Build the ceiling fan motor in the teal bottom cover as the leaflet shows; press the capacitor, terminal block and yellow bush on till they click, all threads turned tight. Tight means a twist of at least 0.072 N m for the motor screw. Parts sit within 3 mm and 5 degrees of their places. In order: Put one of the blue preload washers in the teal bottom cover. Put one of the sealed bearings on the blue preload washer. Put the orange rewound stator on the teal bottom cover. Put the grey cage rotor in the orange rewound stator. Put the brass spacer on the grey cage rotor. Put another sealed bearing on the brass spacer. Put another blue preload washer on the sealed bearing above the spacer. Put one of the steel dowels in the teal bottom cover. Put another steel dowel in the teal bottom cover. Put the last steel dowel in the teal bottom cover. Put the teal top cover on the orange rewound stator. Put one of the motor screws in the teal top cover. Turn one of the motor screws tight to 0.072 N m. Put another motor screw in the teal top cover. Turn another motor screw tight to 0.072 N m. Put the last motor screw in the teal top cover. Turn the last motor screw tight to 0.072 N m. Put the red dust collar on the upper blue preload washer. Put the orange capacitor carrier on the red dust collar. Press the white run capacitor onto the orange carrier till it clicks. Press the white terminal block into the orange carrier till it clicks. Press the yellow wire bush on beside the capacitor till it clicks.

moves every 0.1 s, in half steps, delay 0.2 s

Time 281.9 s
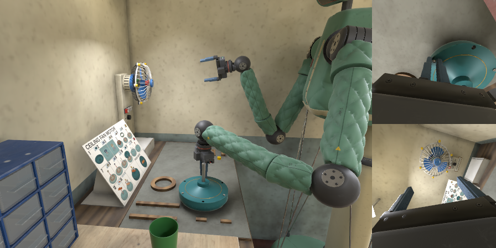C516 R523517575403517519523590537110e641614581 L520630482500600500545500411013e604586389

L503496503500386500500
L501498501500384500500
L501498501497386500500e536562591
L503496503497392500500
L501496501497408500500
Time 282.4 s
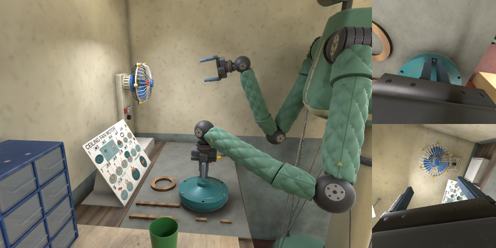C516 R523517575403517519523590537110e641614581 L520630482500600501600500503013e620608412

L501498501499434501500
L503498503499466501500
hold
hold
hold
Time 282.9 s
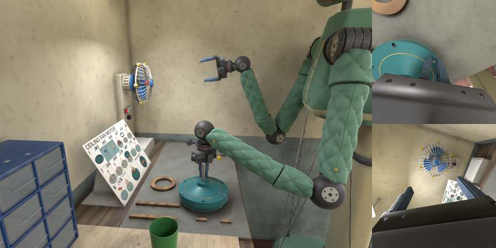C516 R523517575403517519523590537110e640614581 L520630482500600500581500559013e625615426

L501496501500502500487
hold
hold
hold
L501496501500516500500e486488480
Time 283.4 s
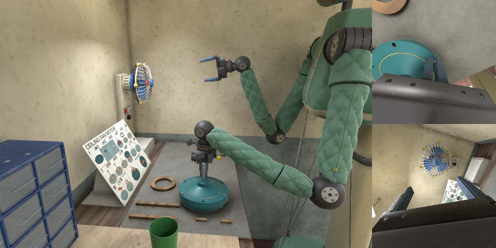C516 R523517575403517519523590537110e640614581 L520630482500600500581500558007e625615426

L501496501500546500500
L501496501500578500500
L501496501501602501500e452446410
L501496501501612501500
L501496501500614500500
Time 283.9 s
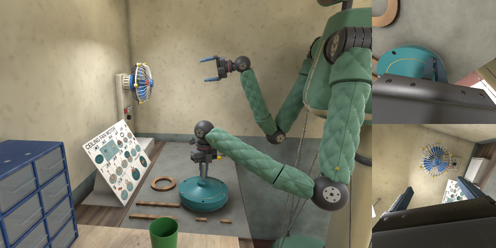C516 R523517575403516519523590537110e641614581 L520630482500600500595500533007e622610417

L501496501499616501500
L501496501499616501500e444428429
L501496501499618501500
L501496501500614500500
L503494503500616500500
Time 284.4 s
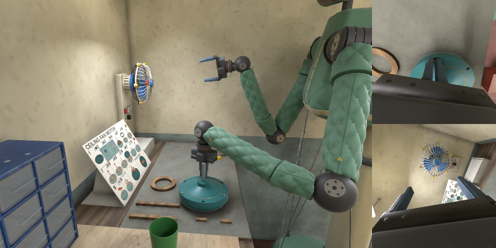C516 R523517575403516519523590537110e641614581 L520630482500600500578500437007e609594396

L503494503500614500500
L503494503501614501500
L501494501501614501500
L503494500500616500500
L503494500500614500500
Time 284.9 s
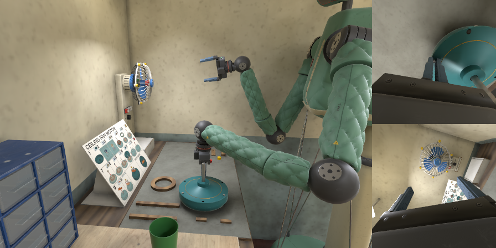C516 R523517575403517519523590537110e641614581 L520630482500600500477500403007e596574382

L501494501500616500500
L501494501499614501500
L501494501500614503500
L501494501501616501500
L503494500500612500500
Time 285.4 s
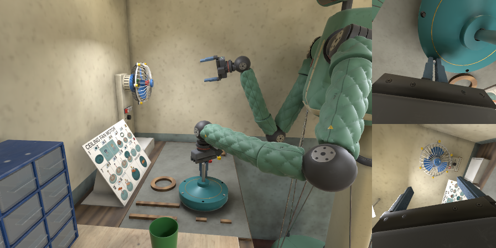C516 R523517575403516519523590537110e641614582 L520630482500600500409500459007e590565378

L503494500499616501500
L501494501499616501500
L501494501500614500500
L501494501500614500500
L501494501500616500500
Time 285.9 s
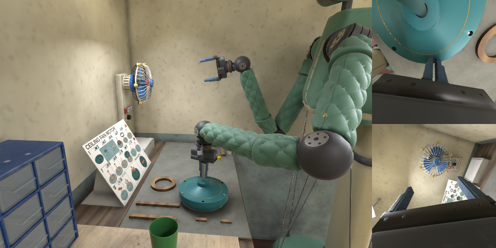C516 R523517575403517519523590537110e641614581 L520630482500600500423500564007e583554375

L501494501501616501500
L501494501501616501500
L501494501501616501500
L501494501500614500500
L501494501500608500500
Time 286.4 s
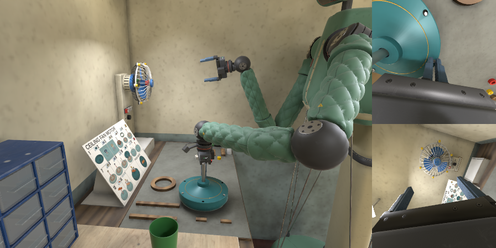C516 R523517575403516519523590537110e641614581 L520630482501600500515500599007e579547374

L501494501501592501500
L501494501501568501500
L501494501501532501500
L501494501499510501500
hold
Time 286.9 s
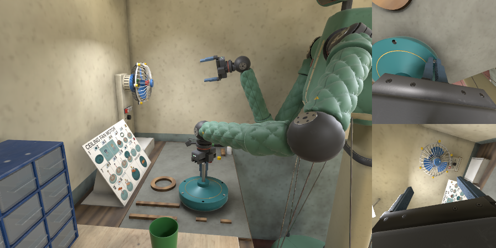C516 R523517575403517519523590537110e641614581 L520630482501600500581500559007e576544374

hold
L501494501501498501510
L501494501500500500506
L501494501500500500500
hold
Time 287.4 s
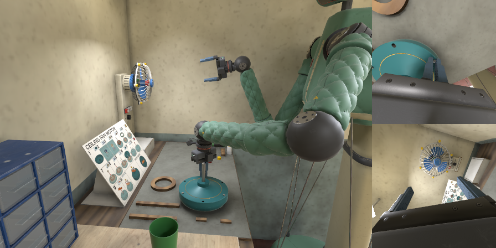C516 R523517575403517519523590537110e641614581 L520630482500600500582500558015e576543374

L503498500500482500500
L503496500500454500500
L504496501500424500500
L504496501499404501500
L504498501499394501500
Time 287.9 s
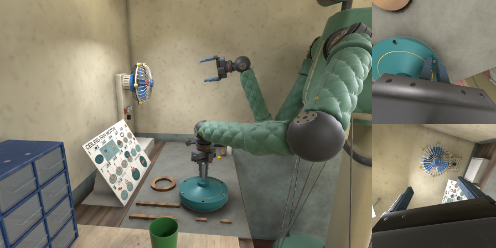C516 R523517575403517519523590537110e641614581 L519630482501600500573500568013e577544374

L503498503500390500500
L501498501500388500500
L503498500500390500500
L501496501500388500500
L501496501500390500500
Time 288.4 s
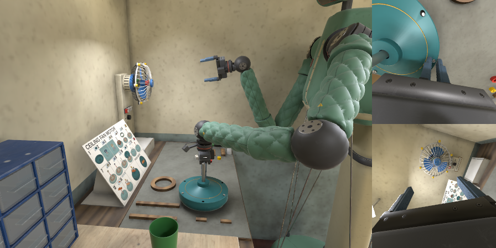C516 R523517575403517519523590537110e641614581 L520630482500600500480500598013e581551374

L503496500499390499500
L504498501499388499500
L503498503499390501500
L501498501499388501500
L501496501500390500500
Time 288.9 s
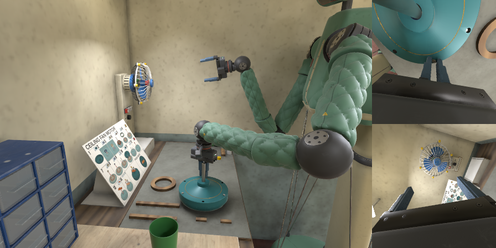C516 R523517575403517519523590537110e641614581 L520630482501600501407501538013e585558376

L503496500500390500500
L503496500500390500500
L503498503500388500500
L501498501500390500500
L503498503499390499500
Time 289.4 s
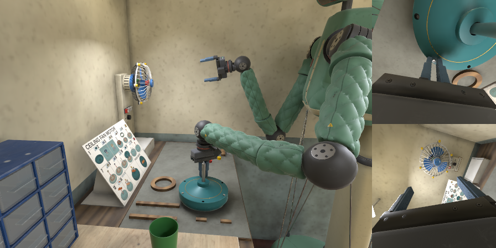C516 R523517575403517519523590537110e641614581 L520630482500600501412500452013e590565378

L503496500499390499500
L501496501499390501500
L503498500499396501500
L504498501500406500500
L503496500500434500500
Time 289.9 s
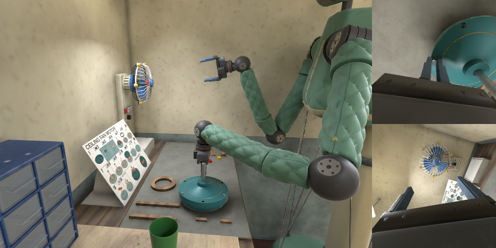C516 R523517575403517519523590537110e641614581 L520630482500600500500500400013e600579384

L501496501500468500500
hold
L501498501499500501500
hold
hold
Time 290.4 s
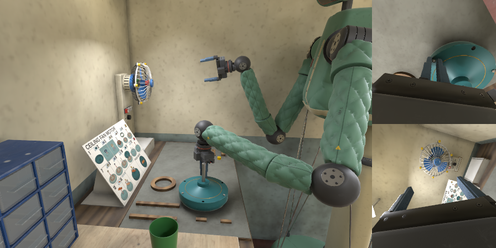C516 R523517575403517519523590537110e641614581 L520630482500600500538500407013e603584387

L503496500500500500487
hold
hold
hold
hold
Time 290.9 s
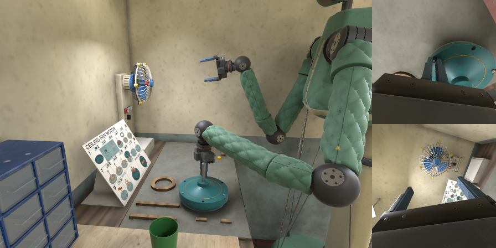C516 R523517575403516519523590537110e641614581 L520630482500600500538500407007e603584387

hold
L501496501500516500500
L501496501500544500500
L501496501500574500500
L501496501500592500500
L503496500499604501500
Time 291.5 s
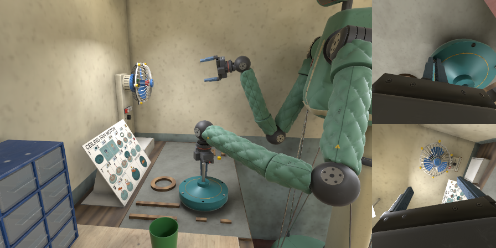C516 R523517575403516519523590537110e641614581 L520630482500600500519500402007e600580385

L503496500499606501500
L503496500499606501500
L503496500500608500500
L501496501500606500500
L503496500500608500500
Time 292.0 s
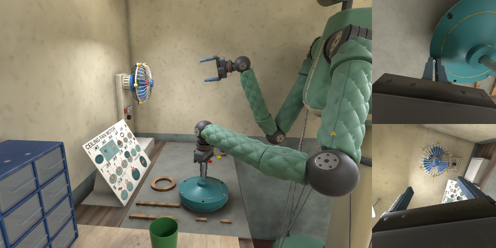C516 R523517575403517519523590537110e641614581 L520630482500600500441500419007e593570380

L503494500499608501500
L503494500499608501500
L501494501499608501500
L501494501500606500500
L501494501500608500500
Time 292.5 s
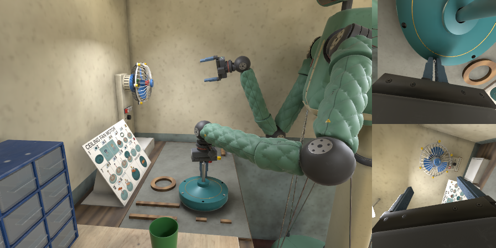C516 R523517575403517519523590537110e641614581 L520630482500600500400500500007e587560376

L501494501501606501500
L501494501501600501500
L501494501500588500500
L503494503499562501500
L504494501500532500500
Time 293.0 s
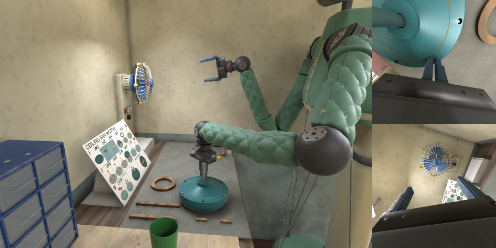C516 R523517575403516519523590537110e641614581 L520630482501600500447500585007e581552375

L504494501501510501500
hold
hold
L504494501500534500500
L504494501500568500500
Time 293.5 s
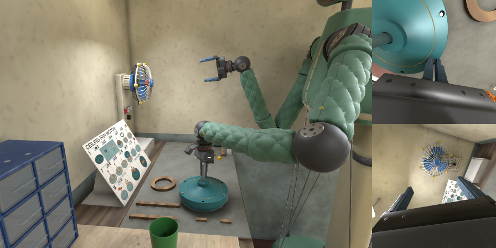C516 R523517575403517519523590537110e641614581 L520630482500600500466500594007e581551374

L504494501499586499500
L504494501499582499500
L506494500500554500500
L504494501500522500500
hold
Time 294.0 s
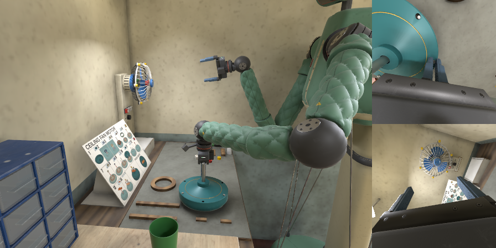C516 R523517575403517519523590537110e641614581 L519630482500600500516500599007e579548374

hold
L504494501500500500510
L504494501500500500509
hold
hold
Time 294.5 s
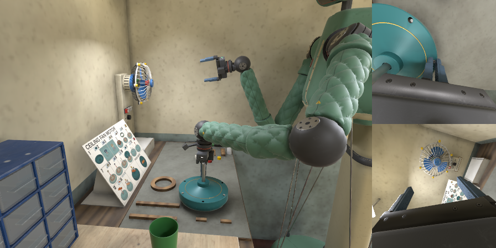C516 R523517575403517519523590537110e641614581 L520630482500600500526500597011e578547374

hold
hold
hold
L503492503
L504488507
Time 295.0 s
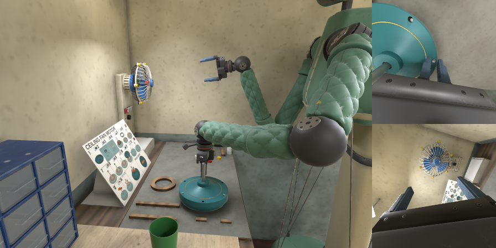C516 R523517575403517519523590537110e641614581 L520630482500600500526500597016e578547374

L505484517501502501500
L508484531503504503500
L512486550501506504500
L516492565501508507500
L519500585503512509500
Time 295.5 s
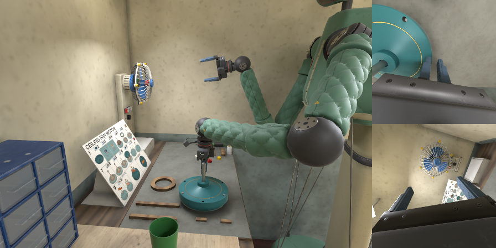C516 R523517575403516519523590537110e641614581 L520627486499600501528499596016e577547375

L522506594504512510500
L524510602504514510500
L523512601504514510500
L524512605506514511500
L524512602506512511500
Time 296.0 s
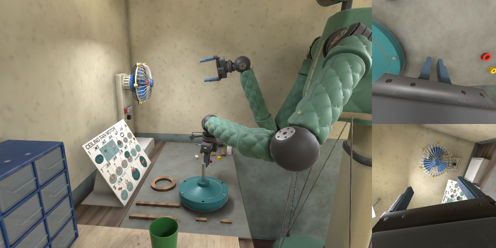C516 R523517575403517519523590537110e641614581 L525629509491600504538499593016e572557387

L523512601504512510500
L524514602504514510500
L522512596504514510500
L522510591504512510500
L518506575504510507500
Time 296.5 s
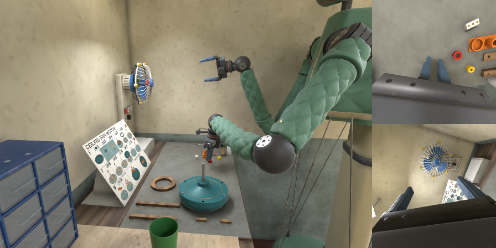C516 R523517575403517519523590537110e641614581 L531633535484598510549499587016e567568405

L516506560504508507500
L511504540
L507500524500502503500
L503498511501502501500
hold
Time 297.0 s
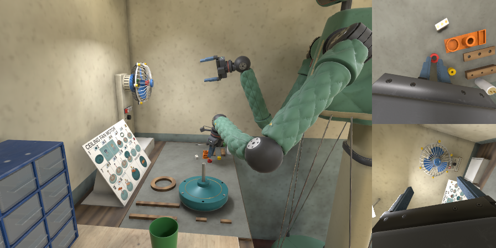C516 R523517575403517519523590537110e641614581 L534635550479597513554500584016e564575419

hold
L503496503
hold
hold
hold
L503500500500500500527e504508504
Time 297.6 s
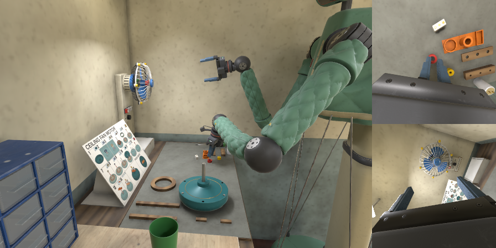C516 R523517575403517519523590537110e641614581 L534636551479597514555500584016e564575419

L503506500
L503516500
L500522500
L501528499
L501526499
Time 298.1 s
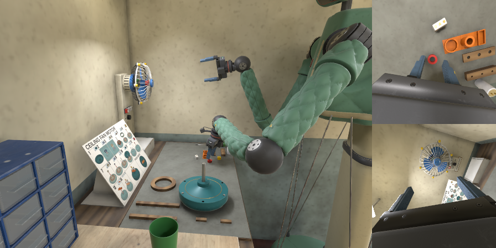C516 R523517575403517519523590537110e640614581 L534639551479597514555500583043e565577419

L501520499
L500510500
L500504500
hold
hold
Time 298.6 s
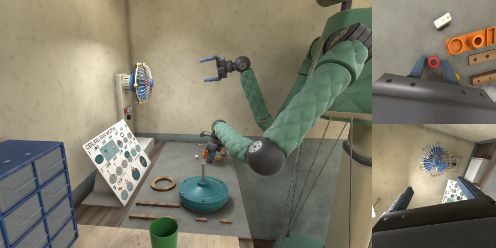C516 R523517575403517519523590537110e640614581 L534644551479597514555500583043e566578419

hold
hold
L503496500499500501460
L503496500499500501460
L503498503500500500460
L503498503500500500465
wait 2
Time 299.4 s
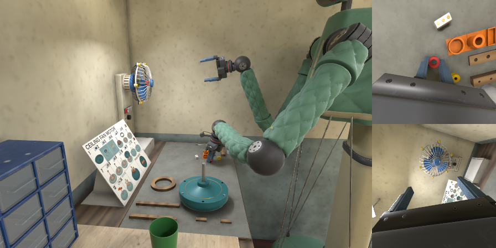C516 R523517575403516519523590537110e640614581 L534644551479597514555500584026e566578420

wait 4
L503494500
L503490500
L500482494500498500500
L499478484500496500500
L498468466500492500500
L496462450500486500500
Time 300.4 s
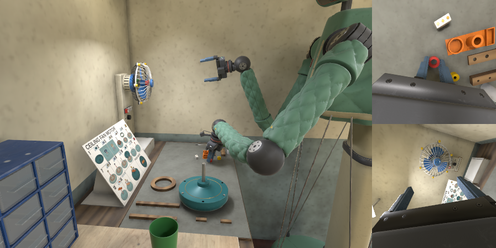C516 R523517575403517519523590537110e640614581 L534642550478597514554500584026e566577418

L491454431500482500500
L491452416500478500500
L490448407500476500500
L488446397500474500500
L487446395499472499500
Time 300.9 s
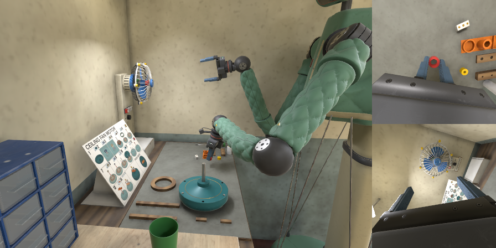C516 R523517575403516519523590537110e640614581 L531632533477597511541500591026e569569402

L488446394499472499500
L488444397499474501500
L488444394499474501500e533444423
L488442394500472500500
L488444394499472499500
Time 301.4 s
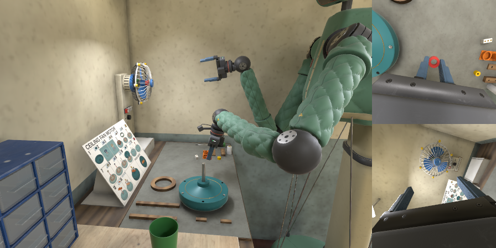C516 R523517575403516519523590537110e640614581 L528618506475597505519500598026e576554381

L488444397499474499500
L487446395499472501500
L488450399500474500500
L491456408500476500500
L492464424499480499500
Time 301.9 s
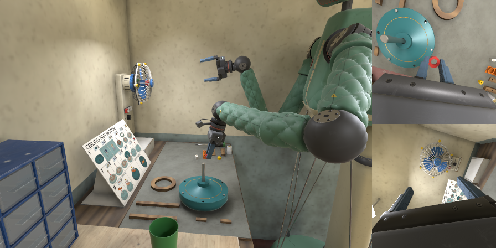C516 R523517575403516519523590537110e640615581 L524606481474597499497500600026e584539366

L495472441499484501500
L496482462500490500500
L497490477500494500500
L500494492
L503496497
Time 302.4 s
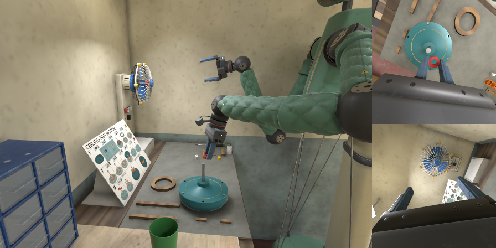C516 R523517575403516519523590537110e640615582 L521598463475597495480500598026e592524355

hold
hold
hold
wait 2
L499496499
L496496496
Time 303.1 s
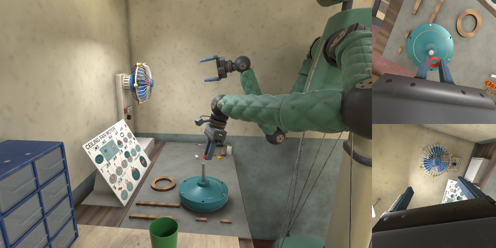C516 R523517575403516519523590537110e640615582 L521598462475597495480500598026e592523354

L492498491
L490500490
L487504490
L489506491
L494510494
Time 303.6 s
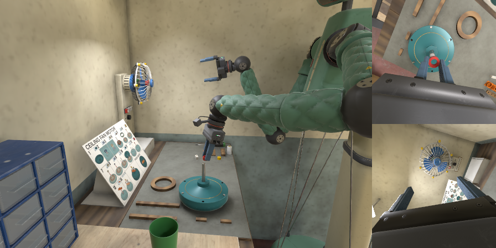C516 R523517575403517519523590537110e640615582 L519598460475597495480500598026e592523354

L499510496
L503510500
L503508503
L503506503
hold
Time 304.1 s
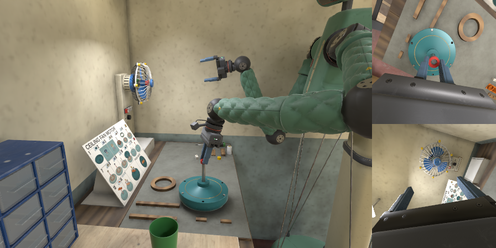C516 R523517575403517519523590537110e640615582 L517602458475597495480500598026e592524354

hold
hold
L503504500
L503514500
L504530501
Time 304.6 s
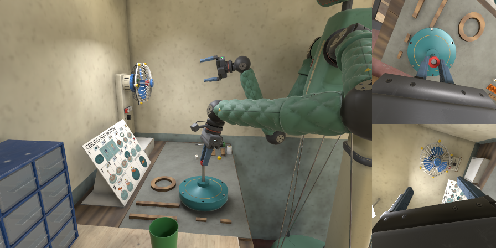C516 R523517575403517519523590537110e640615582 L517603458475597495480500598026e592524354

L503544503
L501556501
L501560501
L504552501
L503540500
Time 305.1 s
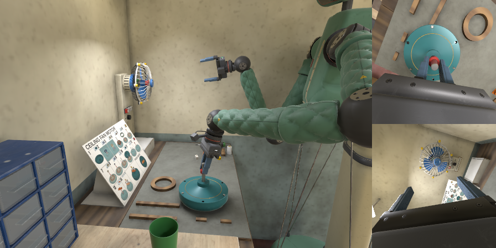C516 R523517575403517519523590537110e640615582 L517614458475597495480500598026e592528356

L504522501
L504510501
hold
hold
L501498501
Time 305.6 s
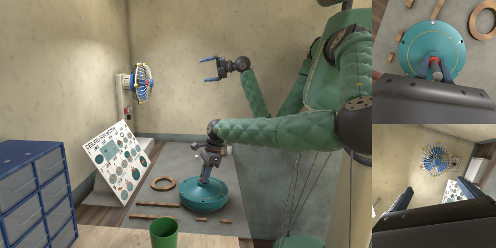C516 R523517575403516519523590537110e640615582 L517622458475597495480500598026e592532357

hold
L501498501500500500510
hold
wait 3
L504496501
hold
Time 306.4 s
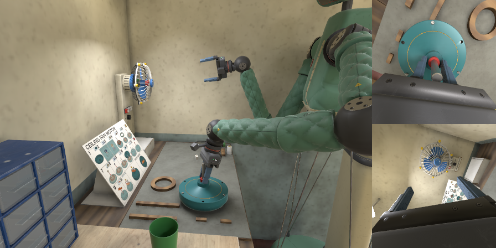C516 R523517575403517519523590537110e640615582 L517622458475597495480500598036e592533357

hold
hold
L501488501499500501507
L501478501
L503460500
L504444501
